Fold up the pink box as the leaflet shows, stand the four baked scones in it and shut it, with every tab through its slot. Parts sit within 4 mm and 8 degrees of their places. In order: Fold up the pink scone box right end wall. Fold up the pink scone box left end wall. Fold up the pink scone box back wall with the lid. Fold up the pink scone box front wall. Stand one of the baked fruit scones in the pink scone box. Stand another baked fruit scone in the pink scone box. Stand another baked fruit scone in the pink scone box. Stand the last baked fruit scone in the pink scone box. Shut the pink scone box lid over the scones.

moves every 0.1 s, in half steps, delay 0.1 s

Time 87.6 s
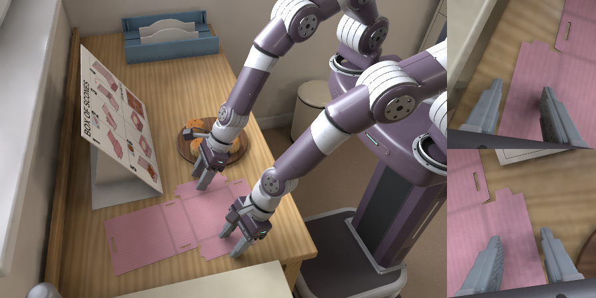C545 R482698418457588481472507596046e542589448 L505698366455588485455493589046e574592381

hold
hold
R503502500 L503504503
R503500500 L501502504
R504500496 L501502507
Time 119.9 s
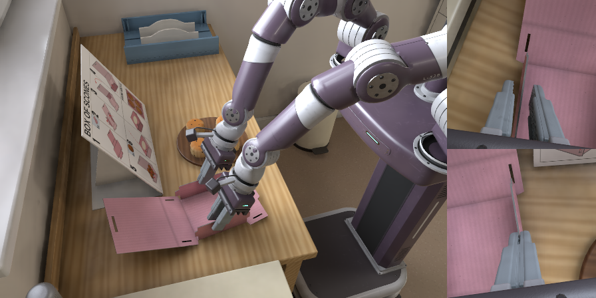C545 R486688410461590483461500592001e538576440 L496687375456588482463500593022e568584387

R503496500500500503500 L491462455501540516478
R506490503496500510500 L486466443500542517500
R507486504494500517500 L483470441501542518500
R514482508492500523500 L455474438503544520500
R518482510489500528500e565526534 L411484434503548520500
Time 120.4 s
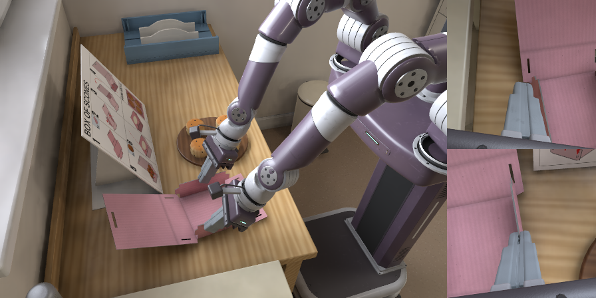C545 R487687410455587481461500592001e544577443 L492677364440580502498496600000e569576374

R520486511487500533500 L382488437501548521500
R520488511487500533500 L377478451501546521500
R523488511486500534500 L392466481501542518500
R524488513486500534500e523520506 L419464513500536517500
R520492511490500524500 L445468536500526514500
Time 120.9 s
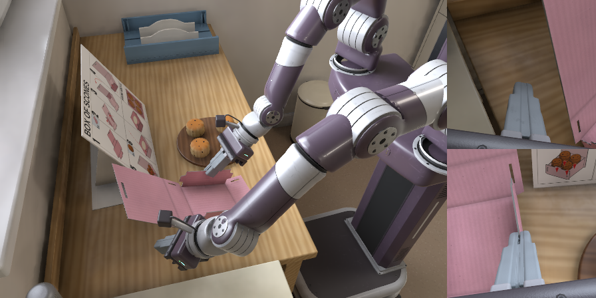C545 R491682412432567471461500592001e559583451 L465672351435569532541496591000e553591356

R511498508 L463476545500516511500
R504502504500500503500 L492472545501512507500
R501504504 L526456537501512504500
L555450532500514503500
R503500503 L575456538500520500500
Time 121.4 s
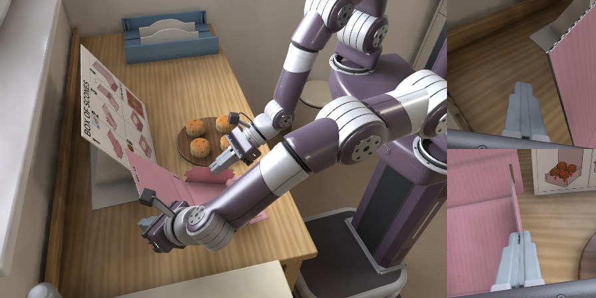C545 R493681413425558468461500592001e561585451 L459664360437564544557500582000e551592358

L578478541500520500500
L567504535501518499500
L551526528501514499500
L534540520501510499500
L521542513
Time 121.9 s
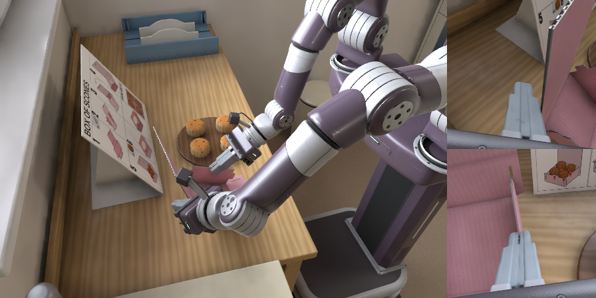C545 R494681413425558468461500592001e561585450 L477662369444564553569500573000e558580359

L514538508
L514528508
L523520511
L525514511
L524512510499496499500
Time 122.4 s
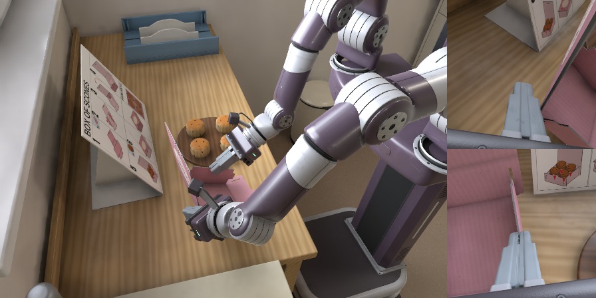C545 R494681413425558468461500592001e561585450 L482671371445564554570499571000e557584359

R497500500503500494500 L513520504499492499500
R490504496507500484500 L499534499500486500500
R490504496504500484500 L493530496500488500500
R494502497501502493500 L496516499500494500500
R500498500
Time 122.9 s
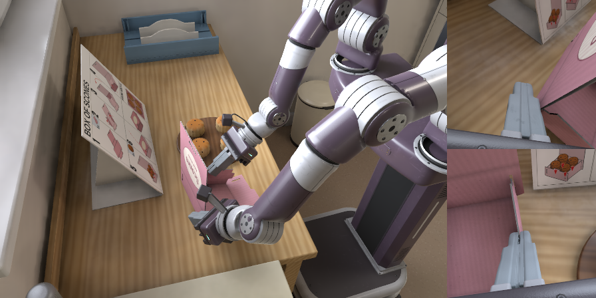C545 R492682413431566470460500592001e559583450 L483677371442564550564499576000e558586360

hold
hold
R500498500499500501500
R499500499499500499500 L500504500500498500500
R492506497504500487500 L491524494500492500500
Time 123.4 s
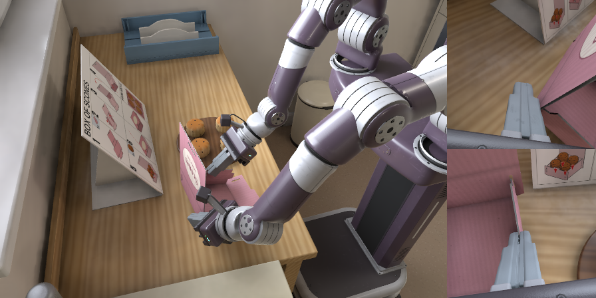C545 R492682413431566471461500592001e559583450 L483677371441564549564499577000e558586360

R486510494510500476500 L482544490500484500500
R484514493513500470500 L483556489500480500500
R484514493513502470500 L487556490499480501500
R487514493510502473500 L489548492499484501500
R489514492507500476500 L491542494500488500500
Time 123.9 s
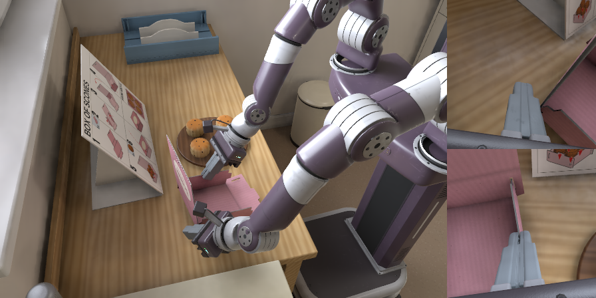C545 R488686412447582478461499592001e550579446 L479689369435564541553499585000e555596360

R493512493506500483500 L501532499500492500500
R494508494504500490500 L513520504
R497506497 L517508508499498501500
L514502508
L507500507
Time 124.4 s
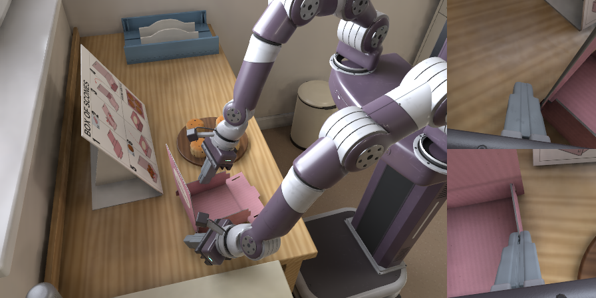C545 R487688411460590483460499592001e539575440 L480696368433564537548499588000e555601361

hold
hold
L514478480499502499500
L530454459496504499500
L555448459492510500500
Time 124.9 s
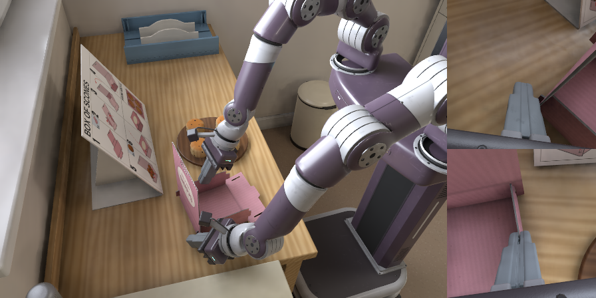C545 R487688410460590483460499592001e539576440 L482695367433564537548499588000e556599360

L579458477489518497500
L602470505482528496500
L615484532477536494500
L618500549476540493500
L618512558475540492500
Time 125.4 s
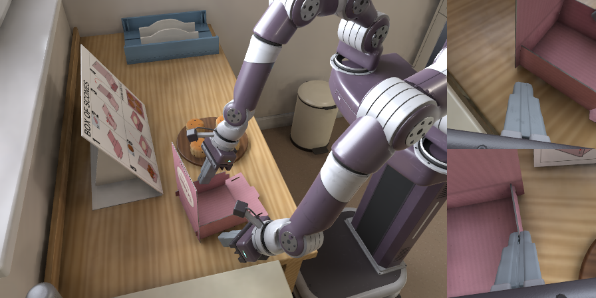C545 R486688410460590483460500592001e539576440 L504685364441571540564510577000e567583357

L611518570476540493500
L598522583477538494500
L578524597480532494500
L557526607483526494500
L527524603489518497500
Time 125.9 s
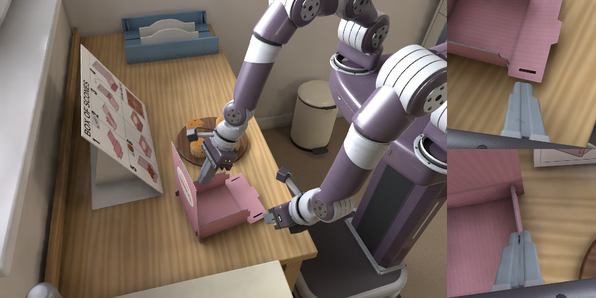C545 R486688410460590483460500592001e539576440 L531690384458582540585520548000e574576368

L503516585496510499500
L497508548
L500502517
L500498503500502500500
hold
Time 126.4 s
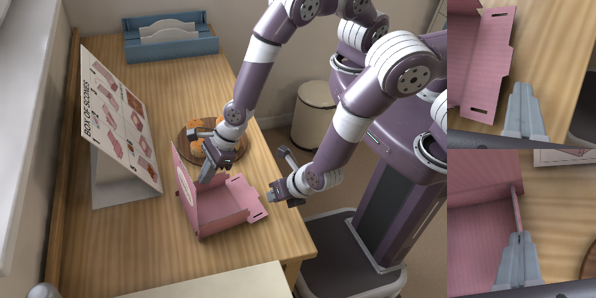C545 R486688410460590483460500592001e539576440 L534694401463585539589521540000e574578381

hold
L487510496
L475518492
L475514492
L483504492
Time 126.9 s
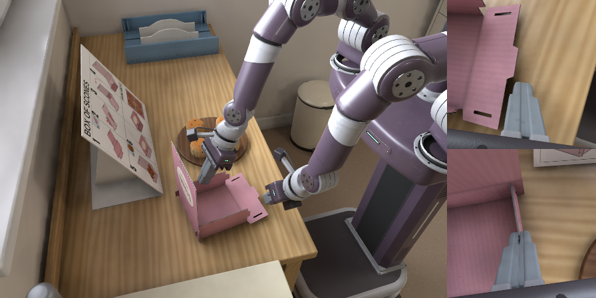C545 R486688410460590483460500592001e539576440 L531696400464585539590520539000e571581380

L489492494
L492480497
R500504500500500500500 L487470496
L483468494
L476470490
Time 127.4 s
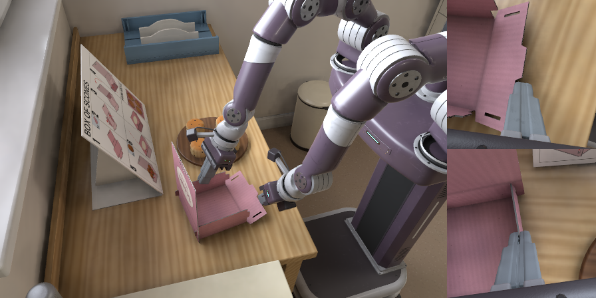C545 R486688410460590483461500592001e538576439 L527694398464585539590520539000e570579379

R503504500 L469472489501500501500
L465478487
L463484486
L466492489
L472496492
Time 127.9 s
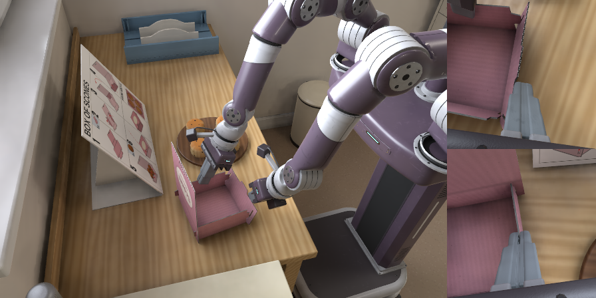C545 R486688410460590483461500592001e538576439 L520687395464585540590520538000e567575377

L480498494
L486498497
L490498499
hold
hold
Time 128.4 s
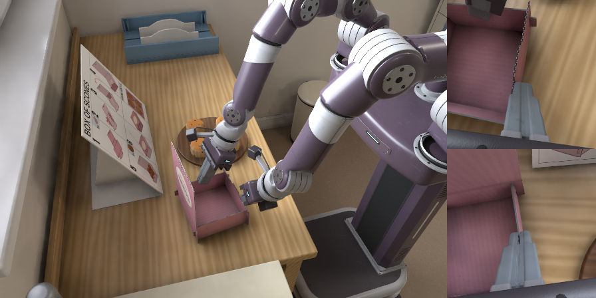C545 R486688410460590483462500592001e538576439 L515687394465585539590520539000e565575376

R503504500500496500519 L510496507
R506498500500496500523 L525490508500498500522
R508474503 L544474487501484496500
R511446508500498500526 L554458460504468493532
R517436531499494501500 L554456440507462490500
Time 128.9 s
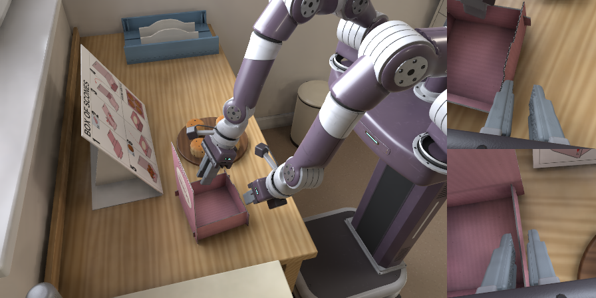C545 R487685411460590483461500592027e539574440 L521684392463585537587518546037e569572377

R526444559499488501511 L548464432506462489517
R530462578499486501500 L538476433506466489500
R533478586500486503500 L531484435504470490500
R536488592500484503512 L529488431504472490518
R541492606499482501500 L529486419504468490500
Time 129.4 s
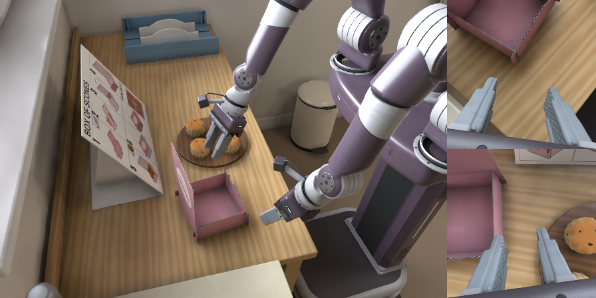C545 R493674427460589477451500587049e552566456 L531676374459586530569508572073e578562369

R541496617499482501511e568516579 L532486414504464490518
R534500619500480503500e544506566 L534484409503462489500e513490476
R526506616500480503511 L529488422503468489500
R517512613500480503500 L517494458e504490476
R513514612500480503510 L507498487
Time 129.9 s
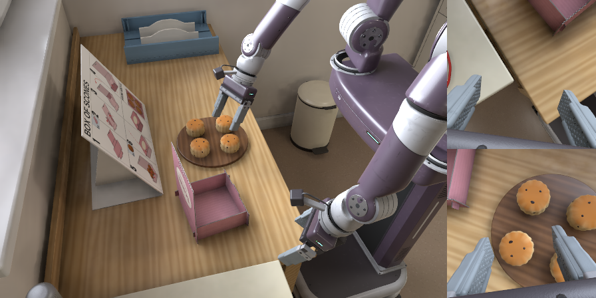C545 R502674457463587468436501577072e567569476 L539673353459589521546500589094e584558359

R510516612500478503500
R510514595501482501500 L501498501500498500500
R506508554
R503502517
hold
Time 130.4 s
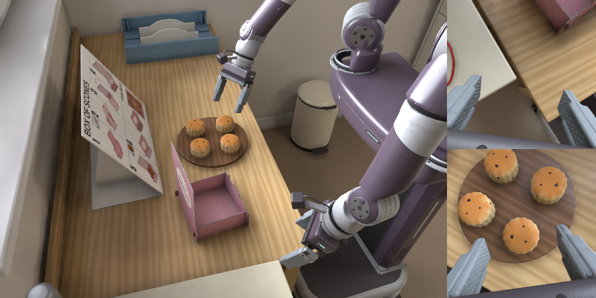C545 R504677478467587463426500567082e566573487 L539672353460589521545499589094e584557357

R503498500500500500500
hold
R503500503
R503512500
R506542497
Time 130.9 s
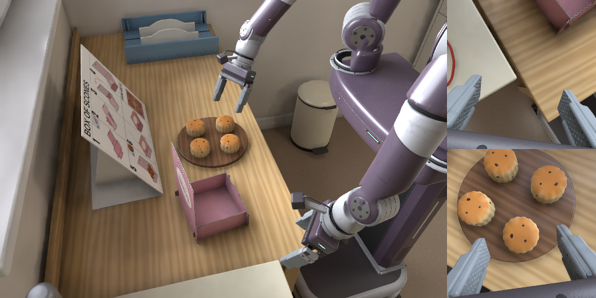C545 R504677478467587463426500567082e566573487 L539672353460589521545499589094e584557357

R504562496
R503562497
R500548497501500501500
R500528497
R503514497
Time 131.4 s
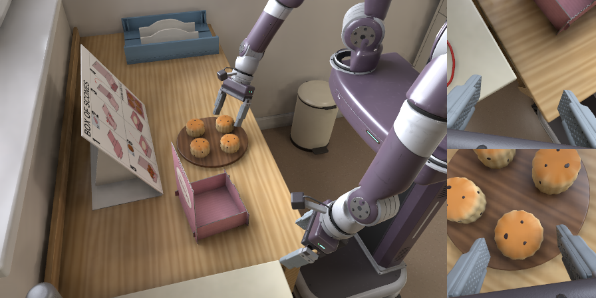C545 R504691477467587463425500567082e559581489 L539672353460589521545499589094e584557357

R503506500
hold
hold
R501498501500500500474
hold
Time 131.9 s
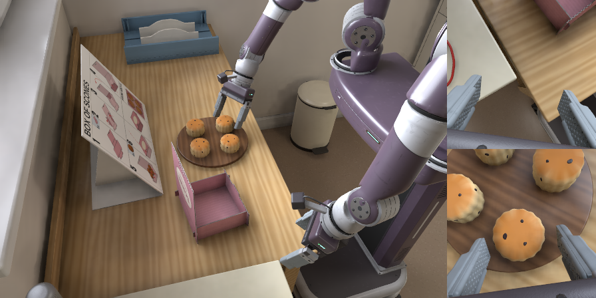C545 R504692477467587463425500567076e558583489 L539672353460589521545499589094e584557357

hold
R501498499
hold
hold
R501466487500498500500
R498434470500496500500
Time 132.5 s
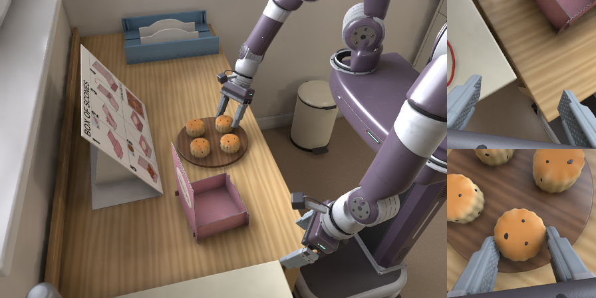C545 R504692477467587463425500567058e558583489 L539672353460589521545499589094e584557357

R496426451500494500500
R493432434500492500500
R488438415500488500500
R486442398497488500500
R485444390497488500500
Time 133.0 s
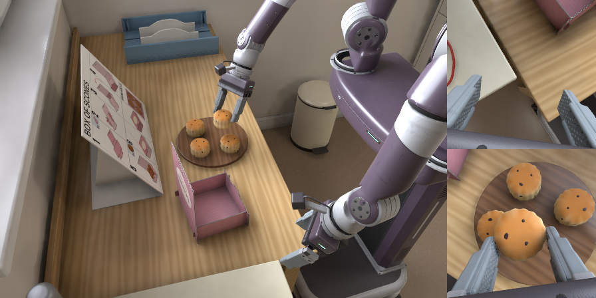C545 R502675462469587462422499562058e561569481 L539672353460589521545499589094e584557357

R485446387499488499500
R487456388499486499500
R487470391497486500500
R486490395499488501500
R486508395499488501500
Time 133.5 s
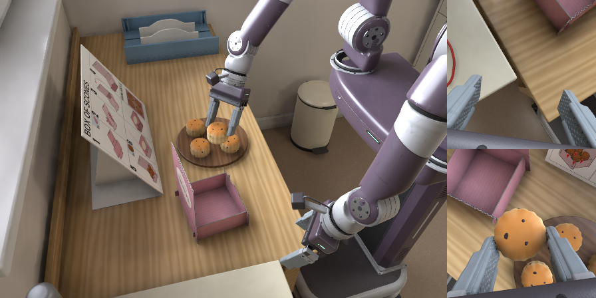C545 R498664433474587459415500553058e558562469 L539672353460589521545499589094e584557357

R486522398497488500500
R486526401497488500500
R486528401499490501500
R487530400499490501500
R487530400499488501500
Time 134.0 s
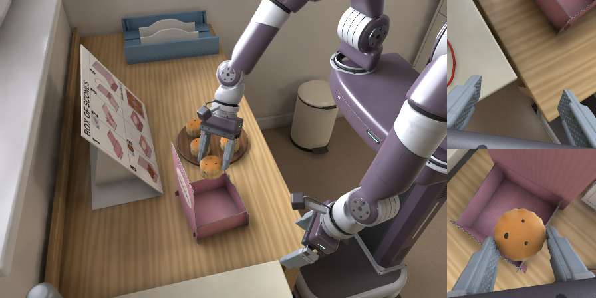C545 R493670406479587456410500544058e548569454 L539672353460589521545499589094e584557357

R487528408497488503500
R493516442
hold
hold
Re486492494
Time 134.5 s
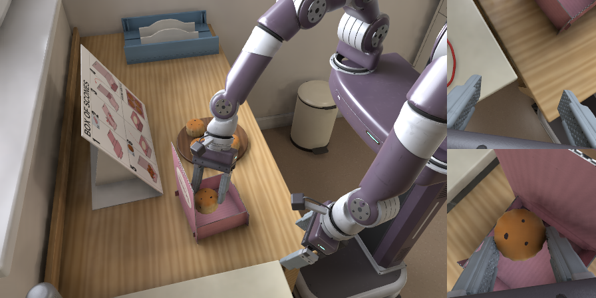C545 R491676387481587454407500537058e543578443 L539673353460589521545499589094e584557357

Re484492493
R500500500e489492494 Le500500500
hold
hold
hold
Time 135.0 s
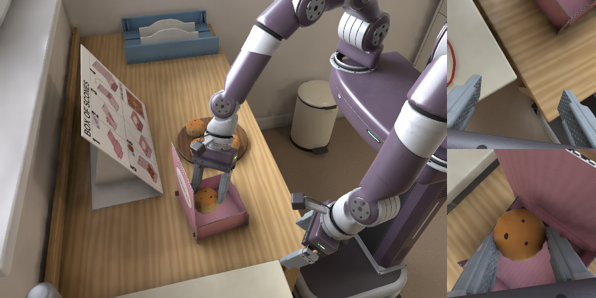C545 R490676387481587454407500537058e542576442 L539672353460589521545499589094e584557357

hold
hold
R500496503
R499496504
hold
hold
